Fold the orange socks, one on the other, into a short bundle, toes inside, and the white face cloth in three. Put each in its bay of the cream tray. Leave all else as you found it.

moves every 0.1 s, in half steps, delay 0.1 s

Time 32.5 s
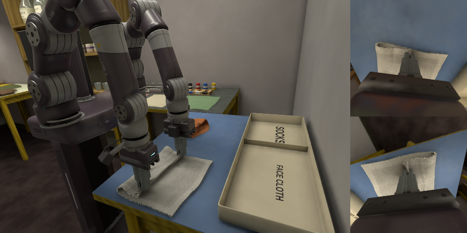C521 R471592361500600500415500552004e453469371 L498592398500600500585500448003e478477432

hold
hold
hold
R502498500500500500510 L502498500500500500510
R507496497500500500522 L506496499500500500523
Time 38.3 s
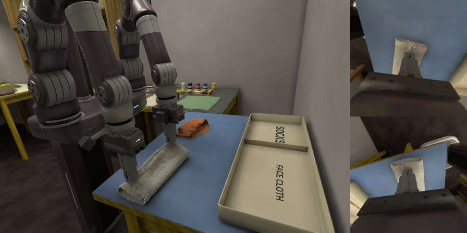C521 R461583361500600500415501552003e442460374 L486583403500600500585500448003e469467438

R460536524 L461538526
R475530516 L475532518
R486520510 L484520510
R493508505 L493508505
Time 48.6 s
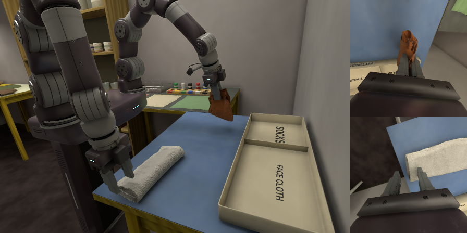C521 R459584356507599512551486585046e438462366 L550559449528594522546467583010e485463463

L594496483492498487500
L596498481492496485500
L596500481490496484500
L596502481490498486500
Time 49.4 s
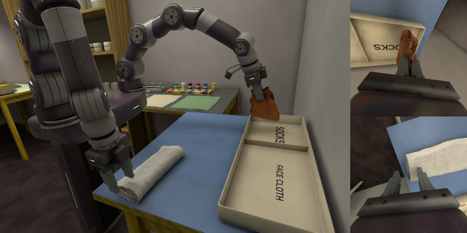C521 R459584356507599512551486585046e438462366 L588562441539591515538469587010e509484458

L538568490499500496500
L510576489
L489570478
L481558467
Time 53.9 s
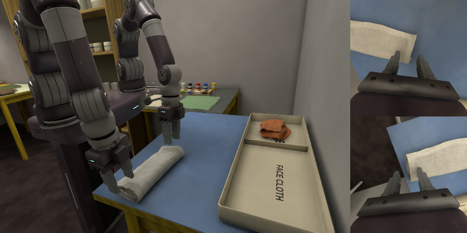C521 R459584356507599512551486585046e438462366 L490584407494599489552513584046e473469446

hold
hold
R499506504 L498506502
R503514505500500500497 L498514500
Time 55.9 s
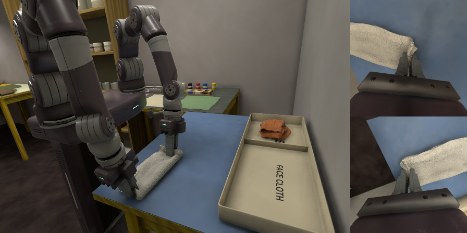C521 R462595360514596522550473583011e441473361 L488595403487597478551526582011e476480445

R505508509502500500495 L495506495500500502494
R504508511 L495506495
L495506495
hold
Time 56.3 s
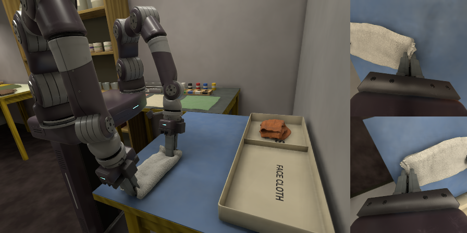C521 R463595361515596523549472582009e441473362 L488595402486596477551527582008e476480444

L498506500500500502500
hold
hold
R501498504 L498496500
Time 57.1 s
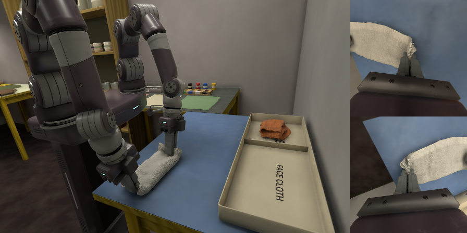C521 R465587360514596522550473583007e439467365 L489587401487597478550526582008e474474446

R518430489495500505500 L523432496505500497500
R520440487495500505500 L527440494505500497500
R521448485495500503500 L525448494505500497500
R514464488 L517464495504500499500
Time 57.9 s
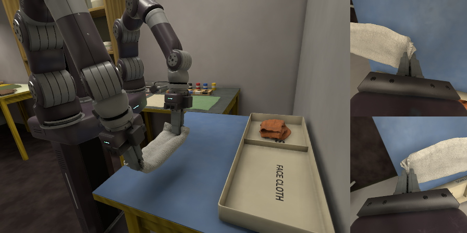C521 R471572356511598518551478583007e435458371 L496571399489598482551521584008e473466449

R498498502
hold
hold
hold
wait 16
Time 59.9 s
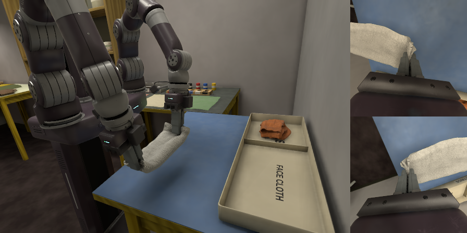C521 R471572356511598518551479584007e435458372 L496571399489598482551521584008e473466449

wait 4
R512494500498500500500 L512494500500500498500
R531488497496500497500 L529488499499498496500
R558480491495498495500 L558480495499496492500
R583474487493498493500 L581476491498496489500
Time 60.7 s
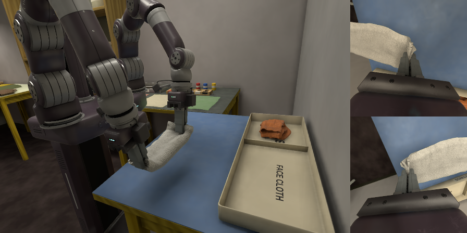C521 R478569355513598516550479584007e437458372 L503569398492598481550520584008e475466449

R596478485493498491500 L593478489496496487500
R600480484492498489500 L595482489496496487500
R600484484492498489500 L595484489498494488500
R600486484492498489500 L597488489498494486500
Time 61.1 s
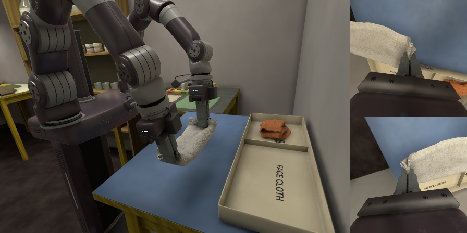C521 R499565351519597511547481586007e445461372 L523565395500598478549519585008e483469448

R600490484492496489500 L597492489496494485500
R600494484492496489500 L597494487496494485500
R600498484490498488500 L597498487496494485500
R600502484490498488500 L597504489496494487500
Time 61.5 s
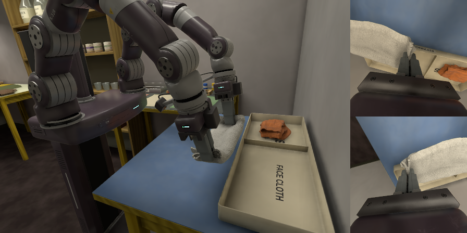C521 R521564348526596506544482588007e456469371 L544564392510597476547517587008e492476446

R600510484491498490500 L597512489496494487500
R598520485493498491500 L593522489498496488500
R585542486495498493500 L581544491
R569560489 L562564492
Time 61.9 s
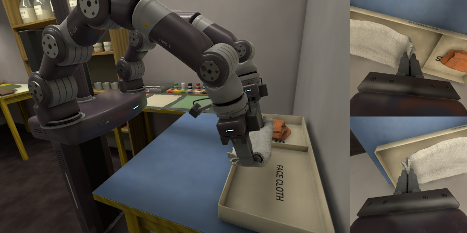C521 R541570345531595503542484589007e467483369 L564570389516595474546516587008e503489443

R544574493 L537576496499498496500
R519578497 L518576499
R504568499 L504566501
R500554500 L498552502
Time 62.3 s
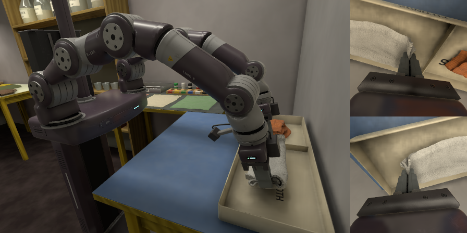C521 R548585343531595503541484590007e474497367 L569586388517595474546516588008e508502441

R498538500 L498536502
R498522500 L498522502
R496510501 L498510502
R496502501
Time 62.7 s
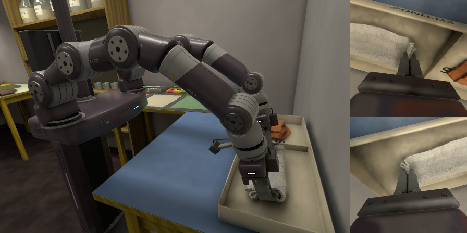C521 R548591343532595503542484590007e475500367 L569591388518595474546516587008e509505440

hold
hold
R496500497 L499498504
R495498493498500500519 L502498511502500500518
R490498484 L505496517
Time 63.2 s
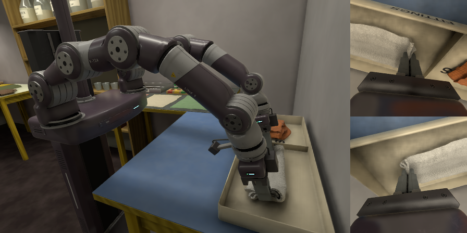C521 R548591343532595503541484590007e475500366 L569591388518595474546516587010e509506440

R487496478 L508494524
R486494475500500500500 L510494526
R487490480 L510492526
R492474489 L505476517
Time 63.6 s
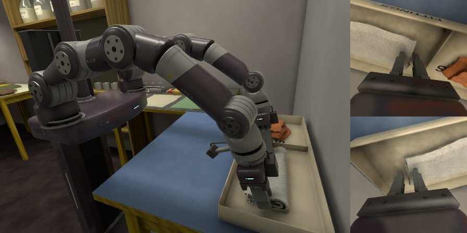C521 R545591338532595502541484590026e473500364 L572591393518595474546515588026e510504443

R495454495 L499454506
R494428501 L493428503
R487410506500500500513 L487410506500500500513
R469408513 L471406516
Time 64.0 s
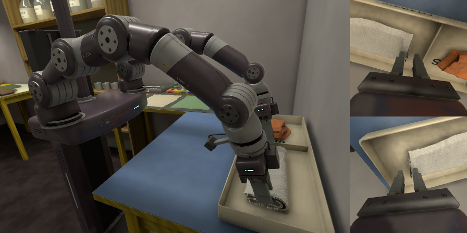C521 R544579337532595502541484590026e470490365 L572580394518595474546515588026e507494445

R450418520500500500520 L453416527500500500527
R432436530 L435436536
R419454535 L422454542
R420470534 L422470542
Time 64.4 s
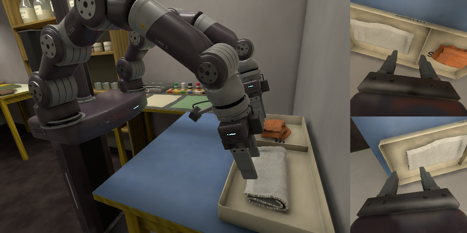C521 R533564342533594502541484590058e459473370 L561564400519595474546515588058e497476451

R430482529 L431482537
R450496522 L451496526
R469504513502500502503 L471504516502500502503
R487504506 L487506508
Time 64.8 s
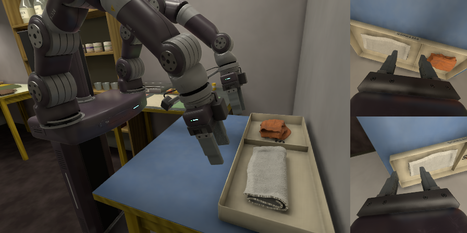C521 R520561347533595502541484590058e452466373 L549561407518595474546515588058e489469456

hold
R496500501
hold
R498498502
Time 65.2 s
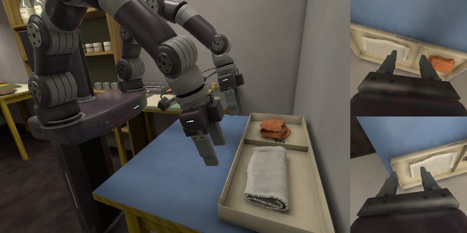C521 R519562348532595502542484590061e452465373 L548561408518595474546515588061e489469456

hold
hold
hold
hold
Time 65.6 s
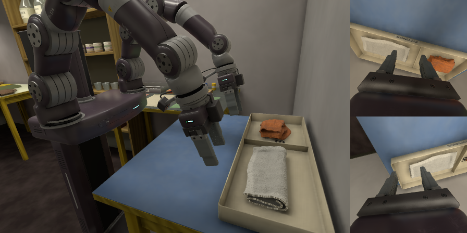C521 R519562348532595502541484590061e452465373 L548561408518595474546515588061e489469456

hold
hold
hold
hold
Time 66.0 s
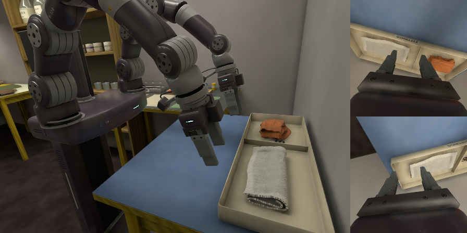C521 R519562348532595502541484590061e452465373 L548561408518595474546515588061e489469456

done
